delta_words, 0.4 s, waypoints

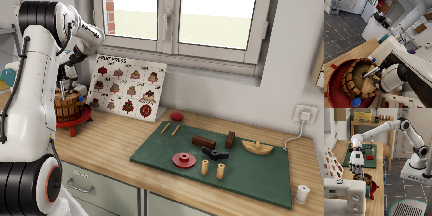R -427 408 1049, -6 99 11, -95 -9 28, 4, tips 21 47 176, 23 82 178, 10 64 89, -15 61 80, -31 60 72. Base. Camera 582, 1 42 91, 100 -3 0

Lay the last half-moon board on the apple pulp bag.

R right 32 up 41 near 8 tipnear 1 cw 7 open 9t500495500i498510500m499498511r500496511l501497509
